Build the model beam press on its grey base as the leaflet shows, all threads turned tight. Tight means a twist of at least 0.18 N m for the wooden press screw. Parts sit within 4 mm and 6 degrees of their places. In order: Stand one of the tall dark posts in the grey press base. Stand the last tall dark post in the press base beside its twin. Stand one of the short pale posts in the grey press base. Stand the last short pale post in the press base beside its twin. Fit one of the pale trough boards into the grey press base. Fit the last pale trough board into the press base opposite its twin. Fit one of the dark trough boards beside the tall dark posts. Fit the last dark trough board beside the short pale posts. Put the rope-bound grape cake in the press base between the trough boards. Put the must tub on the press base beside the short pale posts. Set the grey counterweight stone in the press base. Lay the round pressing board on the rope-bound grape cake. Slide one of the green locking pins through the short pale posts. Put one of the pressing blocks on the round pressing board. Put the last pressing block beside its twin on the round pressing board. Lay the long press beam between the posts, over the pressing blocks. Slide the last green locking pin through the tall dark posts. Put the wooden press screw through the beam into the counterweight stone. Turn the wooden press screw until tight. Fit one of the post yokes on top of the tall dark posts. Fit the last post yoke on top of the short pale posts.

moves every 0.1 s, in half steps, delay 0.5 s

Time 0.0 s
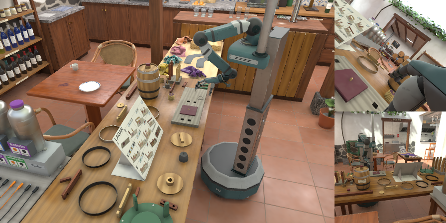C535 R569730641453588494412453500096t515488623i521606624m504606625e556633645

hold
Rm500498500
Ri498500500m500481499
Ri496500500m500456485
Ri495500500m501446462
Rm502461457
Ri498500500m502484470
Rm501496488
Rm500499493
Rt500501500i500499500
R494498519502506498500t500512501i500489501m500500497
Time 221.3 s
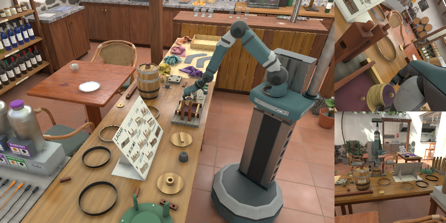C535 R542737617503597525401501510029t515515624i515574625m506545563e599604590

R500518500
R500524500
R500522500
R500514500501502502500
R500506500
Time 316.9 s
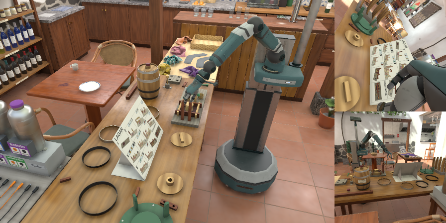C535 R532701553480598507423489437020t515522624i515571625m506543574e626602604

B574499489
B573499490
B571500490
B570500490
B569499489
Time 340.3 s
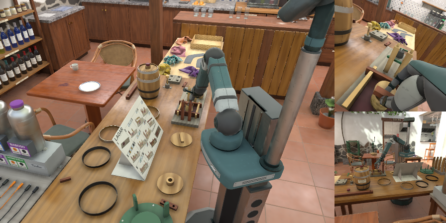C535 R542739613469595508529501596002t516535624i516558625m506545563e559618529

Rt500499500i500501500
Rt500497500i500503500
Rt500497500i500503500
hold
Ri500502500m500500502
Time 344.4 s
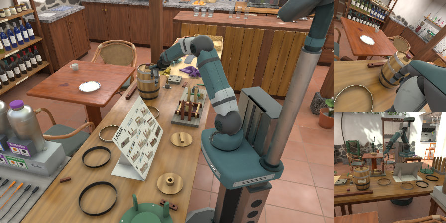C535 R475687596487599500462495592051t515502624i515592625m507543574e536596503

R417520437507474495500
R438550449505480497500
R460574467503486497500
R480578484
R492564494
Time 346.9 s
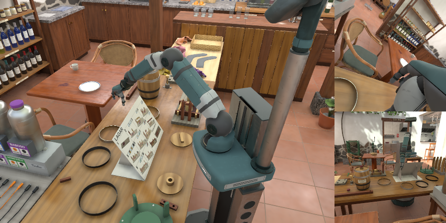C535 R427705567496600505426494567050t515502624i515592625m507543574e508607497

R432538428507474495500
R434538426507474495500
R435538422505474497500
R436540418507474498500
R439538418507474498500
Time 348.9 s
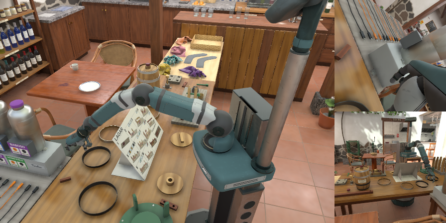C535 R376741490495596526401498488050t515502624i515592625m507543574e476638469

R488520436504486501500
R494512464502492501500
hold
hold
hold
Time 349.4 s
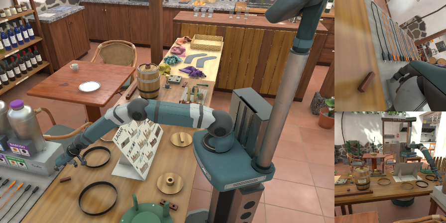C535 R369751466489594531406500466050t515502624i515592625m507543574e473649457

hold
hold
hold
R503514497502496501500
R504528493504494501500
R504532493
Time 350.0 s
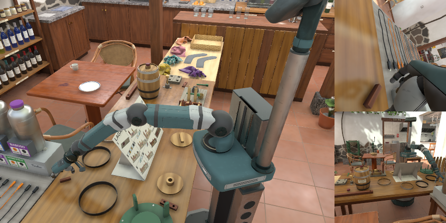C535 R368752461487594532407500463050t515502624i515592625m507543574e472651455

R501526498502498501500
R502522501
R500516500
R500510500
hold
R500500500
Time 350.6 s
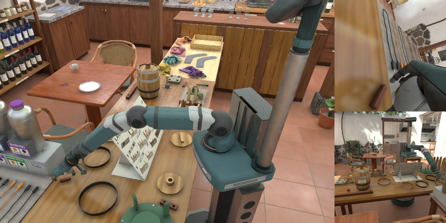C535 R369758460486593533408500461050t515502624i515592625m507543574e472655455

hold
Rt500506500i500493500
hold
Rt500506500i500494500
Rt500505500i500494500
Rt500505500i500494500
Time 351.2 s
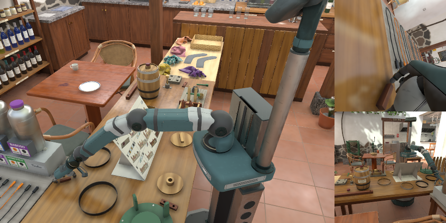C535 R369761461486593533408500460050t515502624i515592625m507543574e472658455

Rt500505500i500494500
Ri500495500
Rt500504500i500495500
Rt501505500i501495500m500500499
Rt501512499i501488499m500500497
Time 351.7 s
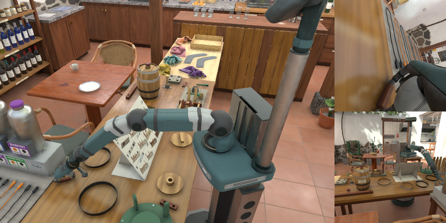C535 R369761461486593533408500460037t515510624i515581625m507543574e472658455

R500498500t502519498i502482497
R500486500t501518498m500500497
R501470506t501520497i502481496m500500497
R509460526500504500500m500500497
R517454548500508500500m500500497
R525450567498512499500
R530448582500514500500m500500497
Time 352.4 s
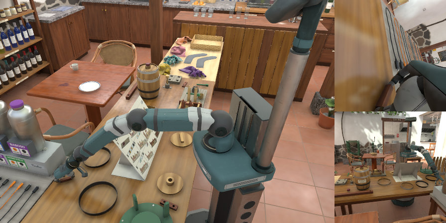C535 R368759460486593533408500460032t515514624i515577625m507543571e472657455

R535448589500514500500
R538450589501514498500m500500497
R542450587501514498500
R543450586501514498500
R546450585500514500500m500501499
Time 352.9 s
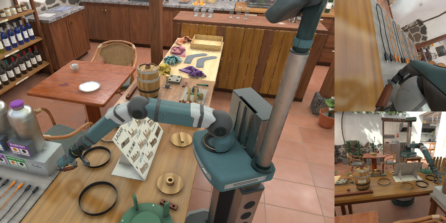C535 R374747474488593534405499468031t515514624i515577625m507543567e474641461

R549450585498516499500
R550448583498516499500
R551448582501514498500
R556448580501514498500
R558450577500514500500
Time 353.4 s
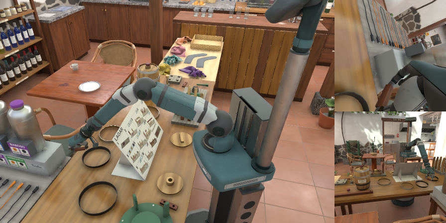C535 R385733497492593536402499481032t515514624i515577625m507544564e481625471

R561448574500516500500
R562448572498516499500
R565446572500516497500
R566446571501514498500
R567446566500514500500
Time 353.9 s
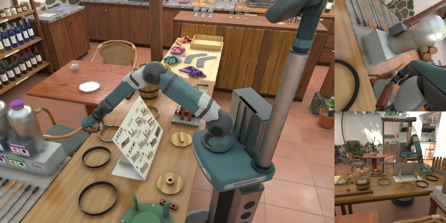C535 R400719519498593536400500495032t515514624i515577625m507544563e492612479

R571446565500516500500
R572446563500516500500
R574446561500516500500
R575446557500516497500
R574448551500514497500
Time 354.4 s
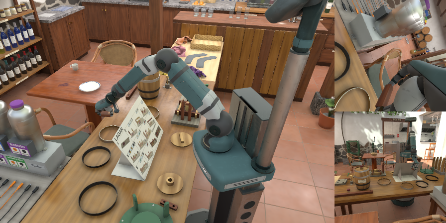C535 R417704537503593536400500509032t515514624i515577625m507544563e504600483

R563456543500512500500
R550466534500510500500
R529482519
R511494509
R502500504500500500500
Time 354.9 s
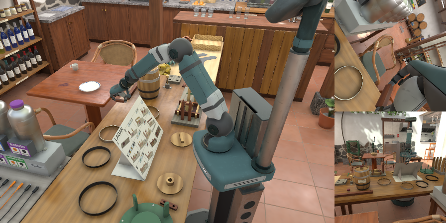C535 R437690552509593535403500524032t515514624i515577625m507544563e518590483

hold
R500500500500500500500
B496500504
B488500510
B480500517
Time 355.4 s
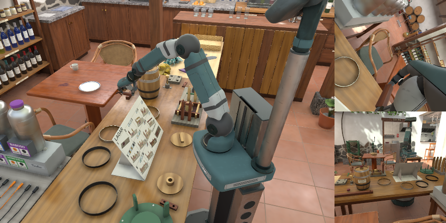C535 R444685556510593535404500528032t515514624i515577625m507544563e522588483

B472499523
B464499530
R500500497 B456499535
B451498539
B445498546
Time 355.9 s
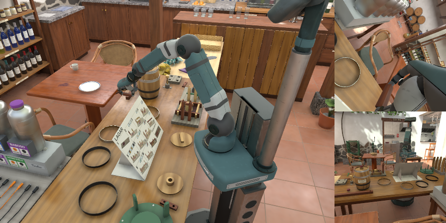C535 R445685554510593535403500526032t515514624i515577625m507544563e526588483

B440497549
B437497552
R500500500 B433497555
B431496556
B430496558
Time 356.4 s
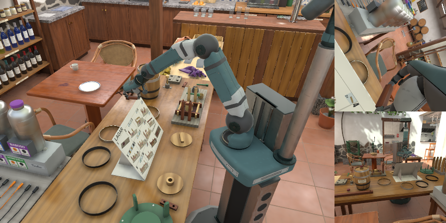C535 R456685543504593536401500512032t515514624i515577625m507544563e546588484

B431496556
B431496556
B433496555
B436497552
B440497548
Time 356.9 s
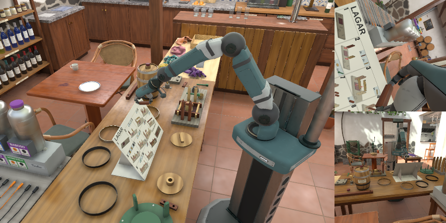C535 R474685530496593536400500490032t515514624i515577625m507544563e574588491

B445497545
B451498540
B457498534
B464498530
B471499523
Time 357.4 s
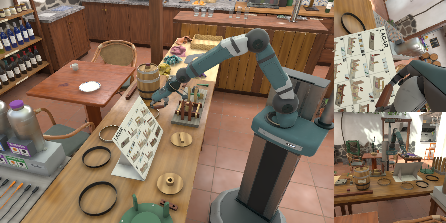C535 R494685521489593535405500470032t515514624i515577625m507544563e600588504

R498500498 B479499515
R498500502 B488499509
hold
hold
hold
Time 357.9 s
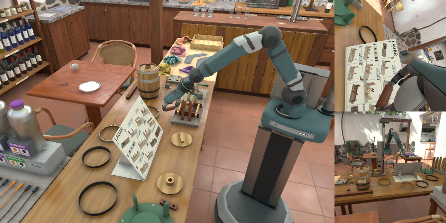C535 R508685518485593533409500458032t515514624i515577625m507544563e615588515

hold
hold
hold
hold
hold
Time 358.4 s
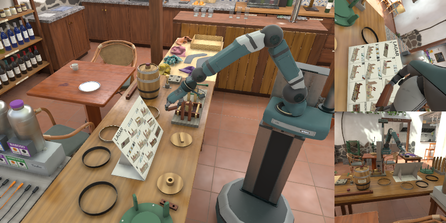C535 R509685519484593533410500457032t515514624i515577625m507544563e617588517

hold
R499512536500506500500 B500500500
R498522573500514500500
R501528593500518500500
R504530598500518500500
R508530598500518500500
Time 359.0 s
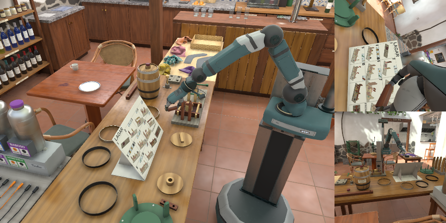C535 R509685518484593533410500457032t515514624i515577625m507544563e617588517

R512530597500518500500
R514528599500518502500
R518528598500518502500
R522528598500518500500
R524528598502518500500
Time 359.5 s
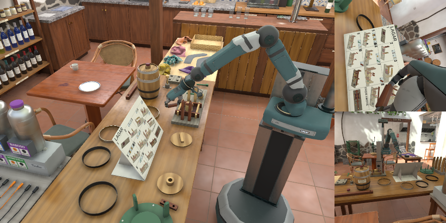C535 R510692539489593534405500469032t515514624i515577625m507544563e613591524

R528530597502518500500
R531528595502518500500
R535528594500518500500
R537528592500518502500
R539530591502518502500
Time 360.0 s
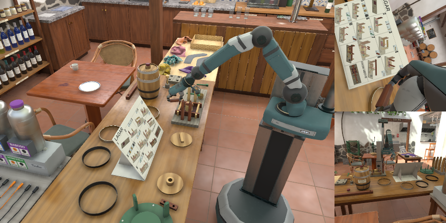C535 R514700565495593535401500486032t515514624i515577625m507544563e611595534

R543528591502516500500
R547528588500516500500
R548530586500518500500
R552534584500518500500
R552538580500516500500
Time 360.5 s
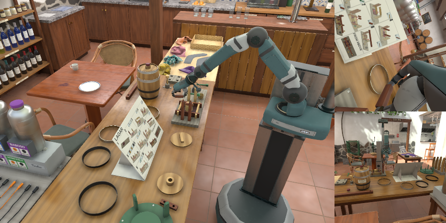C535 R523708590500593536400499503032t515514624i515577625m507544563e610599545

R543552565502514500500
R533566546502510500500
R517568524
R507558509
R502532502
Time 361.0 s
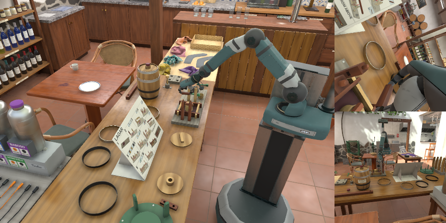C535 R536716613506593535402499519032t515514624i515577625m507544563e612604556

hold
hold
hold
hold
R500504498
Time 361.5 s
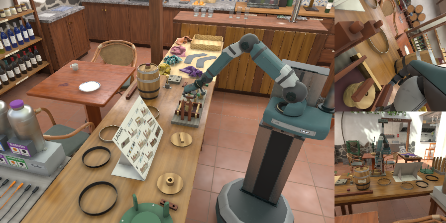C535 R542732621508593535403499525032t515514624i515577625m507544563e608614563

R502508498
R502510500
R500510500
R500510500
R502510500
R502510500502498500500
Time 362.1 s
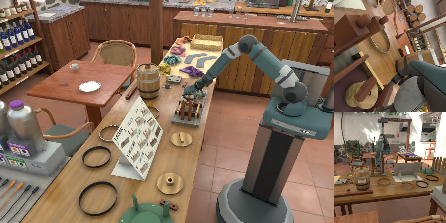C535 R542733621508593536403499525032t515514624i515577625m507544563e608614563

R502510500
R502510500
R500510500
R500510500
R500510500
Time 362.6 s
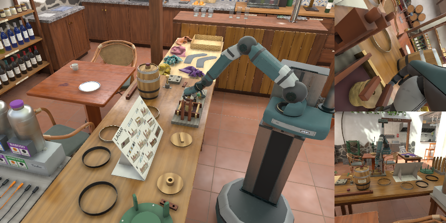C535 R542736621508593536403499525032t515514624i515577625m507544563e607616564

hold
hold
hold
Rt500510499i501490499
Rt499500500i500499500
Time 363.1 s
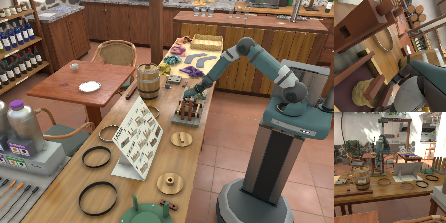C535 R542739621508593537403499524032t515514624i515577625m507544563e607618565

Rt500498500i500502500
Rt500496500i500504500
Rt501492500i500509500m500499503
Rt501494500m500500506
Rt500497500m500499507
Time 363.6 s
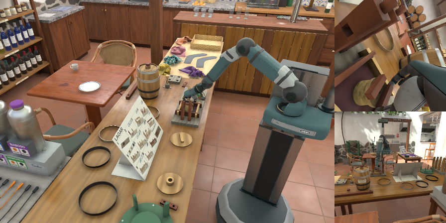C535 R542739621508593537403499524033t515513624i515577625m507544563e606618565

Rm500500506
R500494498t500501500m500500505
R500482498
R502470500
R502464500
